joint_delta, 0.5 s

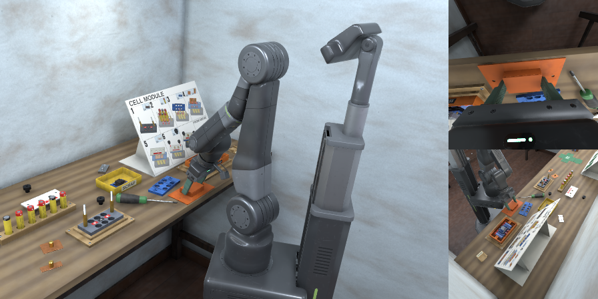R joints 33 10 127 10 20 -18, 292 -214 842, 36 -16 -92, 41 91 0, 71. Torso joints 342. Base. Camera 15 1059 1587, 12 -90 -41, -98 -17 8

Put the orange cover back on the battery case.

R501476491487533513497 B500500500
